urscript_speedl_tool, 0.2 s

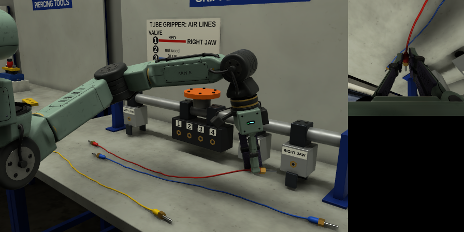R 196 328 769, 20 98 -1, -1 1 100, 13. Base. Camera 1263, 0 26 97, 100 0 0

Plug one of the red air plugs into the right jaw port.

speedl(in_tool([-0.053, -0.023, -0.009, -0.23, 0.01, -1.05]), a=5)
rq_move(255)
set_base([0.000, 0.000, 0.00])
